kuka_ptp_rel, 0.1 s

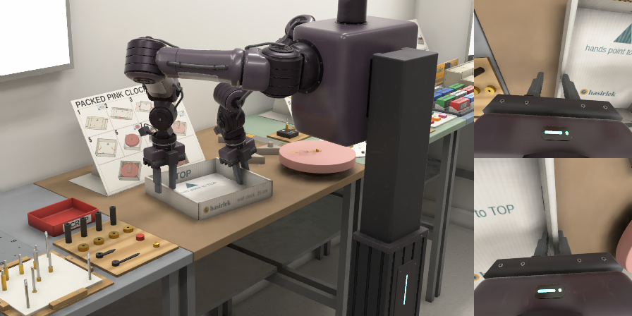R joints 93 -5 -129 75 -66 11 -8, 462 -35 21, -1 -24 -97, -3 -97 24, 18. L joints 97 47 -121 97 -63 2 -42, 474 252 65, 1 -1 -100, -3 -100 1, 38. Torso joints 819. Base. Camera -1013 1342 802, 70 -64 -33, -67 -74 1

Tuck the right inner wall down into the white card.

R: PTP_REL {A1 -0.22, A2 0.06, A3 0.01, A4 -0.12, A5 0.00, A6 -0.19, A7 -0.10}
R: GRIP(37.6)
L: PTP_REL {A1 -0.14, A2 -0.02, A3 -0.05, A4 -0.09, A5 0.15, A6 -0.07, A7 -0.06}
L: GRIP(38.1)
SET_torso({t1 1.2})
